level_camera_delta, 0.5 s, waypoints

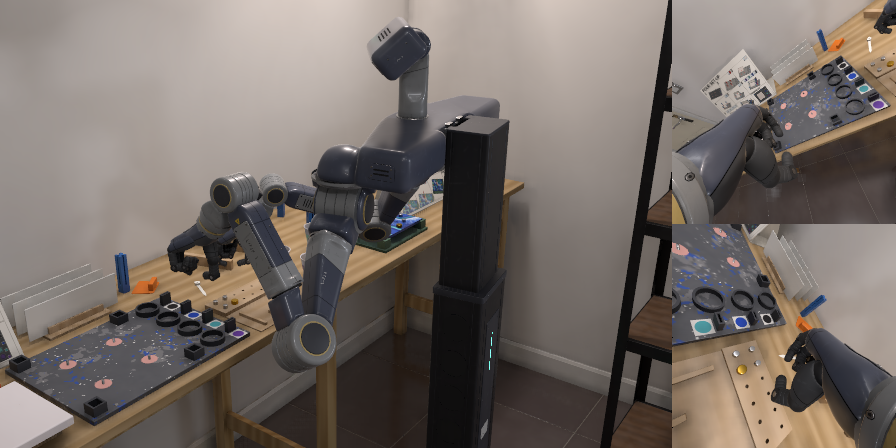R -271 837 1832, 0 100 1, -100 0 -2, 13, tips 18 27 107, 17 67 108, 6 43 74, -10 40 66, -22 39 59. L -276 661 1388, 0 100 0, 88 0 -48, 15, tips 17 -26 107, 17 -68 108, 6 -44 74, -10 -40 66, -21 -39 60. Base. Camera 934, 0 36 93, 100 0 0

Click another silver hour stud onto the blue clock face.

R476559479499494501500t500499500i500500500m500501500l500500500 L500500500500500500501t500500500m500500499r500500500l500500500 B500500500
